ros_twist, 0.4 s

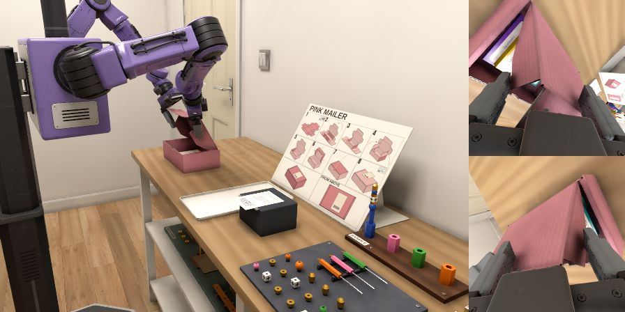R 509 71 167, 35 41 -84, -36 -77 -53, 94. L 503 196 169, 29 -46 -84, 50 -67 54, 94. Base. Camera -116 -1159 474, 51 80 -30, 84 -54 0

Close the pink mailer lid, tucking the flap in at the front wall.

right_twist: {linear: {x: -0.043, y: 0.003, z: -0.057}, angular: {x: -0.10, y: -0.42, z: 0.09}}
right_gripper: {position: 0.094}
left_twist: {linear: {x: -0.053, y: 0.012, z: -0.062}, angular: {x: 0.03, y: -0.37, z: -0.06}}
left_gripper: {position: 0.094}
cmd_vel: {linear: {x: 0.000, y: 0.000}, angular: {z: 0.000}}
